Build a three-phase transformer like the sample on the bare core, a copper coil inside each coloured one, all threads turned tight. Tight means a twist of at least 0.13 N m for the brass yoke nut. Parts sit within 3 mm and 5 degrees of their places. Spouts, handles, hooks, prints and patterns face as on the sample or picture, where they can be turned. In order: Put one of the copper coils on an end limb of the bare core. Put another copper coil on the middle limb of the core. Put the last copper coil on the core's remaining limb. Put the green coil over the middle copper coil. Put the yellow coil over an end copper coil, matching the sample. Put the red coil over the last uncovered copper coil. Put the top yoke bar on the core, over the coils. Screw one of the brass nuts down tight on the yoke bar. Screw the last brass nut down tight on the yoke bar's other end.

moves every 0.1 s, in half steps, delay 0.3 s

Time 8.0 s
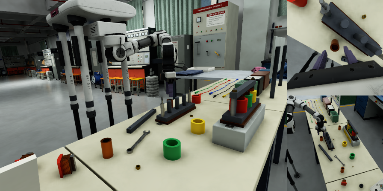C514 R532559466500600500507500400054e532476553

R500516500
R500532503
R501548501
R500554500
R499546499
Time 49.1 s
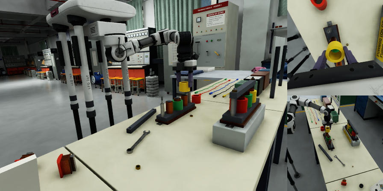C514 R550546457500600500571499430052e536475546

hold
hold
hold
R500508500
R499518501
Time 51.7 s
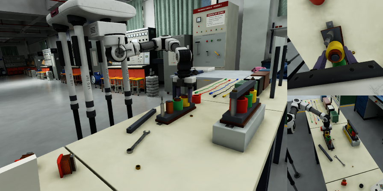C514 R550566457500600500571500430052e539485545

hold
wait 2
R503484503
R508466510500500500506
R524460533
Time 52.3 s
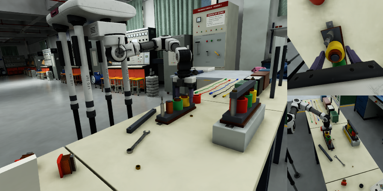C514 R550566457500600500571500430066e539485545

R544466556
R559484572
R564502579
R567512582
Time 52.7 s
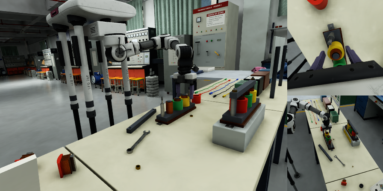C514 R553560462500600500571500430066e535481550

R565514580
R557512571
R547510558
R532506539
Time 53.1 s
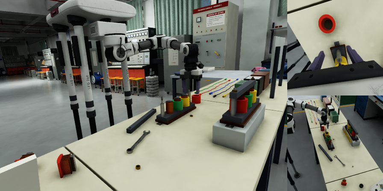C514 R565560476500600500571500430072e531482558

R518504525
hold
R503500503
hold
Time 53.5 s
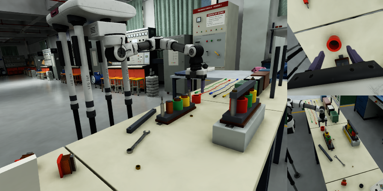C514 R575562488500600500571500430072e527484563

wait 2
R500514500
R500530500
R499546499
R499550499
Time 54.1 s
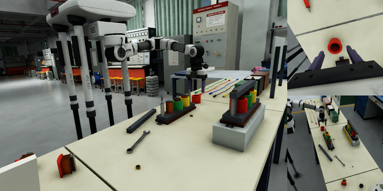C514 R576562489500600500571500430072e527485563

R500542500
R500526500
R500512500
hold
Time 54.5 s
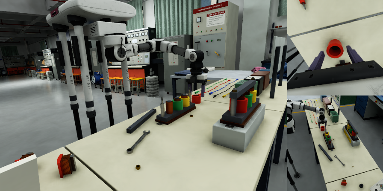C514 R576571489500600500571500430072e528489562

hold
R500500500
R500500500500500500460
R500500500500500500460
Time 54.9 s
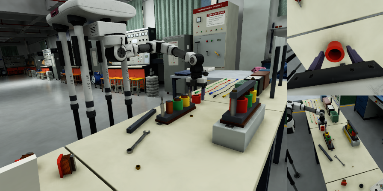C514 R576574489500600500571500430072e528490562

R500500500500500500460
hold
R500500500500500500460
R500500500500500500460
R500500500500500500490
R500500500500500500490
R500500500500500500490
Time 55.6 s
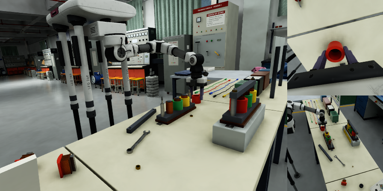C514 R576574489500600500571500430053e528490562

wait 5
R500484500
R500464500e496486502
R499434499e490474508
R494412495
R488398486
R476402473
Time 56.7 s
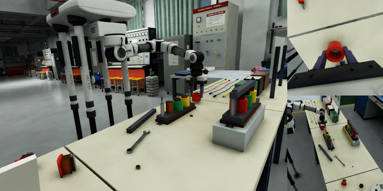C514 R576567489500600500571500430053e527487563

R464412457
R452428443
R441450431
R432468423
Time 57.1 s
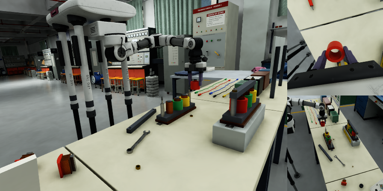C514 R571547484500600500571500430053e526477562

R428484419
R428494419
R429498417
R429498417
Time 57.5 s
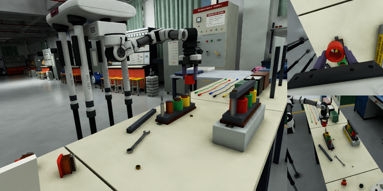C514 R558540469501600500571500430053e530471555

R429500417
R428502419e536508425
R428508419e540528423
R432514423e535524419
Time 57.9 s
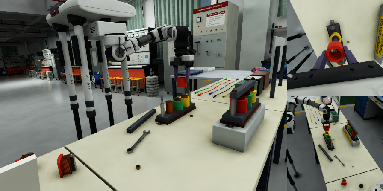C514 R543539452500600500571500430053e536468541

R444526436
R461534454
R479532476
R494522492
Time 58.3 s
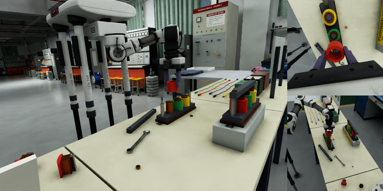C514 R529543436501600500571500430053e543472525

R499510499
hold
hold
hold
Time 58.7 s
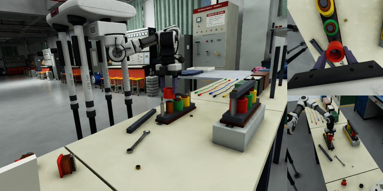C514 R526547433500600500571500430053e545474521

hold
R501508501
R502518504
R500520503
R500514500
R500512500
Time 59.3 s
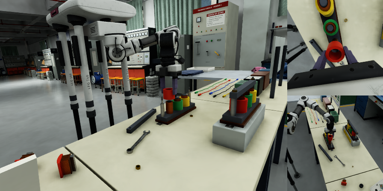C514 R526549433500600500571500430053e545474521

R500514500
R500524500
R500536500
R500548500
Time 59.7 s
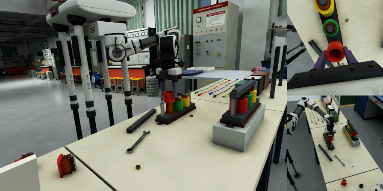C514 R526553434500600500571500430053e545477521

R500552500
R500544500
R500530500
R500516500
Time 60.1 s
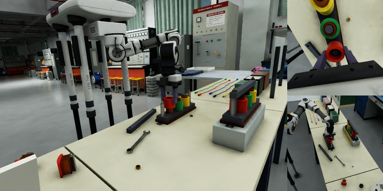C514 R526562433500600500571500430053e547481519

hold
R500500500
hold
hold
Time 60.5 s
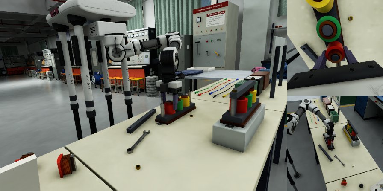C514 R526566433500600500571500430053e547483519

R500502500500498500513
hold
R500502500500500500500
hold
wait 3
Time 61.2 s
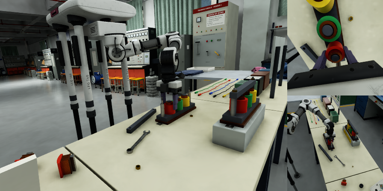C514 R526566433500600500572500430061e547483519

hold
R500478500
R497452500500498500475
R487422499500492500500
R470408497500486500500
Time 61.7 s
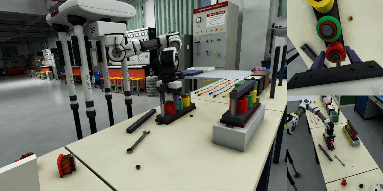C514 R526565433500600500572500430066e547483519

R440418495500480500500
R412442493500478500500
R393476493500478500500
R392506491501478501500
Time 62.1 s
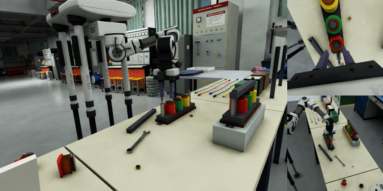C514 R520548433500600500578499437041e545473519

R409536493501480501500
R435552495501482501500
R464548498
R486532498499496501500
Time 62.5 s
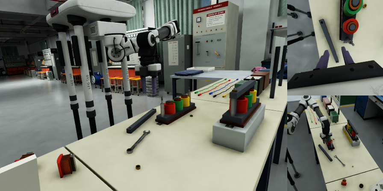C514 R499548432501600500586499450041e545469507

R497516500
hold
hold
hold
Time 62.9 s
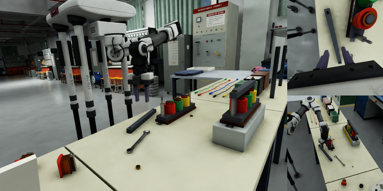C514 R495556431500600500589500454041e545471502

hold
R500516500
R500536500
R501560499
R501574499
R499578499
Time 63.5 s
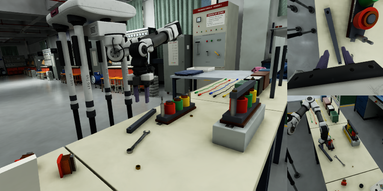C514 R495558431500600500589500454041e546473501

R499572499
R500552500
R500532500
R500514500
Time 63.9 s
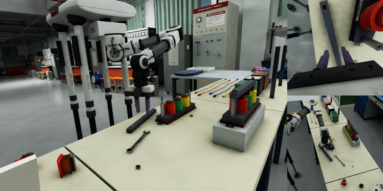C514 R495571431500600500589500454041e547480498

R500504500
hold
hold
R500500500500502500460
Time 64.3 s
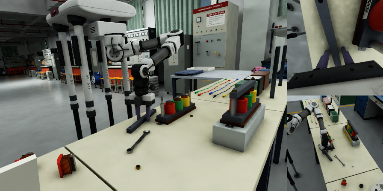C514 R495579431500600500589500454041e548485495

hold
hold
hold
hold
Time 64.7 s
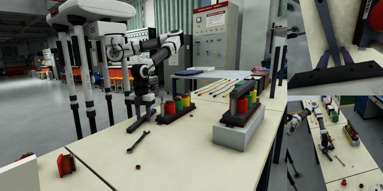C514 R495579431500600500588500453040e548484496

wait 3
R500484500
R503464500
R509434502499504499500
R520408507499506499500
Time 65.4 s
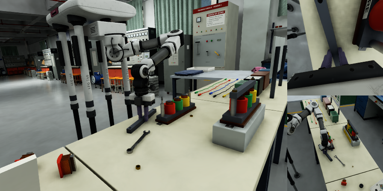C514 R495579431500600500588500453021e548484496

R537400512500510500500
R552406517500514500500e485456573
R568418523500516500500
R579430526500516500500
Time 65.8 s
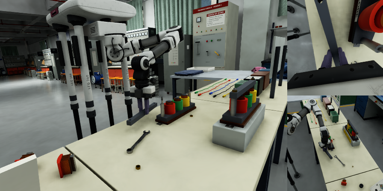C514 R497567432500600500587499451021e547477501

R589444529500514500500
R594454531501514499500
R597462533501514499500
R594468531500514500500
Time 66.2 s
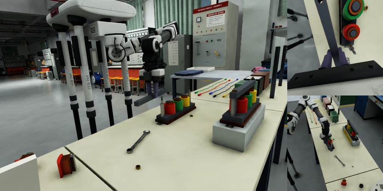C514 R512549437500600500580500440021e543469521

R582482528500512500500
R565496521499510499500
R536508511
R513510504
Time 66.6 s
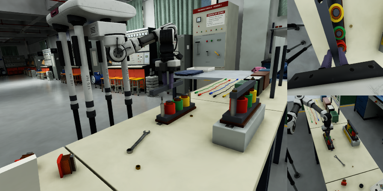C514 R531543443500600500574500432021e540470533

R500506500
hold
hold
hold
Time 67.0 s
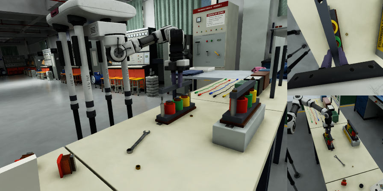C514 R538545445500600500572499430021e540472535

hold
R499502501501500499500
R497508503
R499508501
R499506501
R500508500
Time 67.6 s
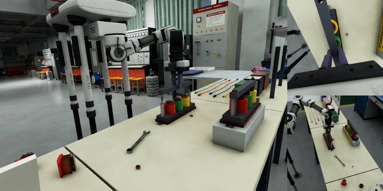C514 R538545445501600500572499430021e540472535

R499512501500502500500
R500518500
R500526500
R500526500
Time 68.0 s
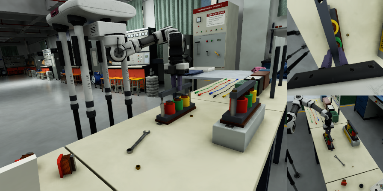C514 R538549445501600500571499430021e541474535

R500518500
R499508501
R500502500
hold
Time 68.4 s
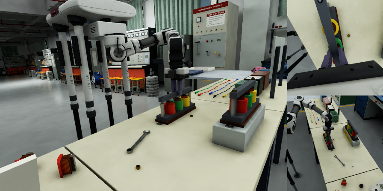C514 R538555445501600500571499429021e542476534

hold
hold
R499500501501498499512
hold
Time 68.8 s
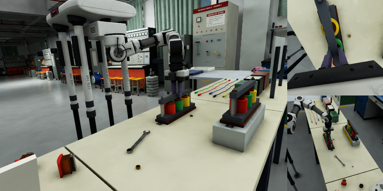C514 R538556445500600500571500429021e542477534

hold
hold
hold
hold
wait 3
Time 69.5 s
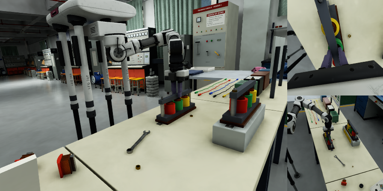C514 R538556445500600500571500430021e542477534

hold
hold
hold
R500480497
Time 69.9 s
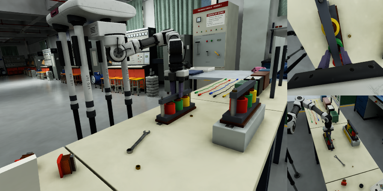C514 R538556446501600500571499430033e542477534

R495460490500498500496
R487446472500490500500
R478448453500478500500
R470462435500470500500
R465480428500464500500
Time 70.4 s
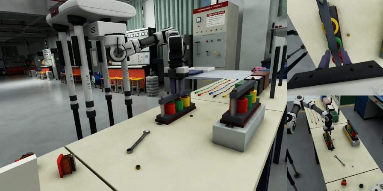C514 R537549443501600500573499432033e542473532

R463496424499462501500
R463506424499462501500
R463512424500462500500
R463516424500462500500
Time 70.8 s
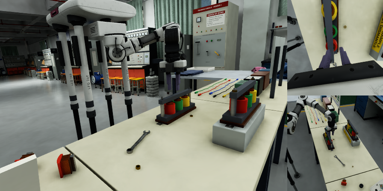C514 R530544429501600500588500452029e544469517

R463518424499462499500
R463518424499462499500
R463516424499462499500
R465516425499462501500
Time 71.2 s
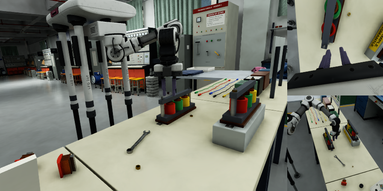C514 R522547413500600501597500477029e545469499

R465518425499462501500
R465518425500462500500
R463518424499464499500
R462516426499464499500
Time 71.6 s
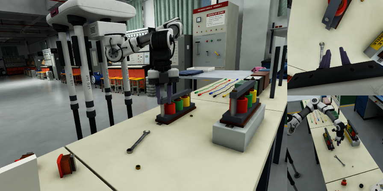C514 R515551398500600501600500505029e542471482

R462516426499462499500
R463516424500462500500
R463518424500462500500
R465518425499462499500
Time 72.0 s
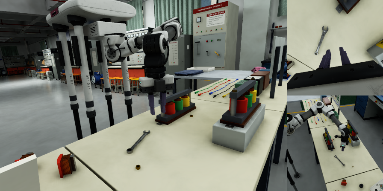C514 R507554382500600501595499531029e537474465

R465520425497462500500
R465522425497464500500
R465526428499464499500
R465530428499462499500
